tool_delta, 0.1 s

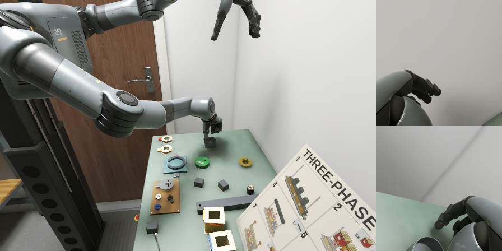R 75 503 785, 0 100 0, 49 0 87, 47, tips 17 3 124, 27 89 125, 6 44 75, -13 40 67. L 130 65 632, 0 100 -1, -100 0 -8, 96, tips 17 13 122, 29 -106 123, 6 -107 125, -18 -107 121. Camera 550, -3 49 87, 100 6 0

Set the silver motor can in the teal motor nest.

R498498515500501500499t500500500i500500500m500500500r500500500 L501500500
